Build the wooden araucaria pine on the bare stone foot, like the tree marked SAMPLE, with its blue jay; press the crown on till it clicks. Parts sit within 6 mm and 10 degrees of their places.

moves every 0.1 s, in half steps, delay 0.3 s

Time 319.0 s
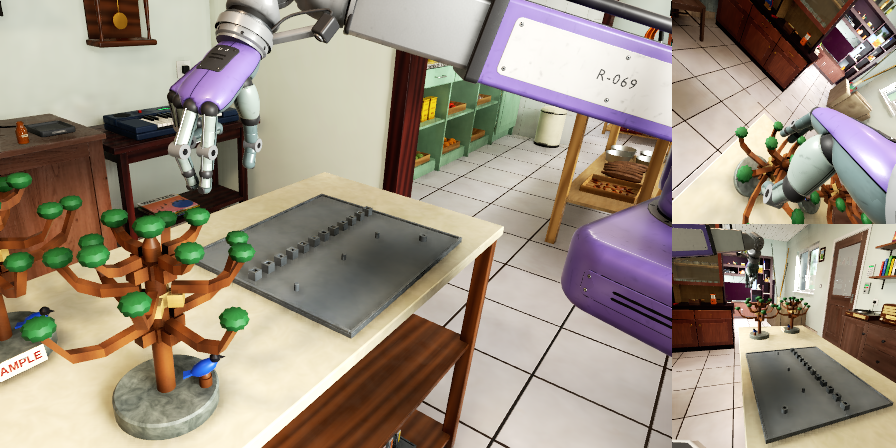C525 R470546384502600505449505414069t515506622i524590623m506589623r492531578l482532570e505500406

hold
hold
hold
hold
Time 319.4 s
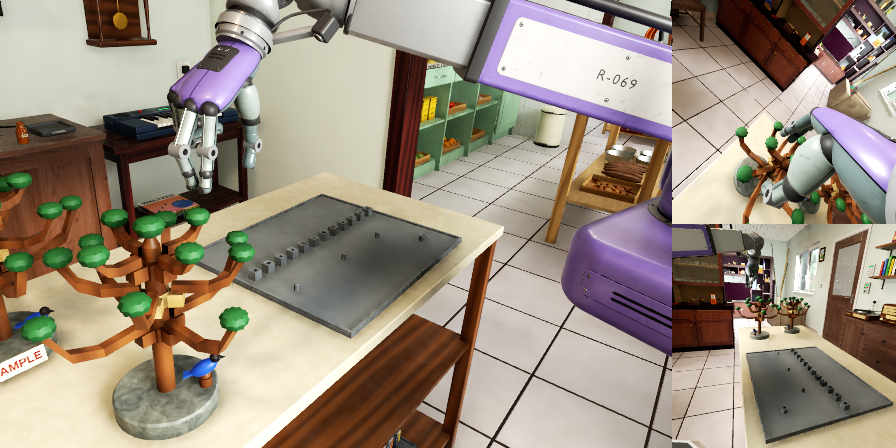C525 R470546384502600505449505414069t515506622i524590623m506589623r492531578l482532570e505500406

done
